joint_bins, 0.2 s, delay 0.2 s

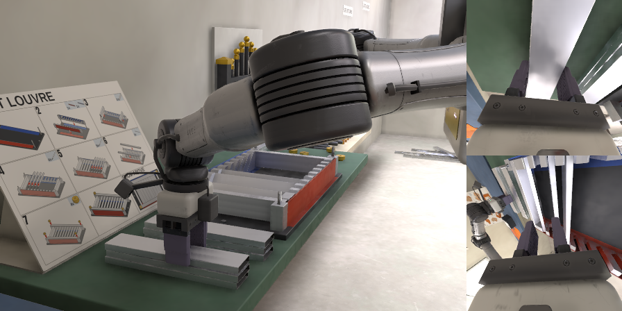R joints 94 51 -104 111 115 -39 51, 501 -124 148, 8 70 -71, -8 -70 -71, 27. L joints 89 56 -109 107 84 -72 47, 489 308 37, 0 0 -100, -7 -100 0, 49. Torso joints 270. Base. Camera 199 1008 365, 29 -93 -23, -95 -30 2

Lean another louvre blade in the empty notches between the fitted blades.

129 128 128 128 128 128 128 72 136 122 133 136 144 131 137 105 127 128 128 128
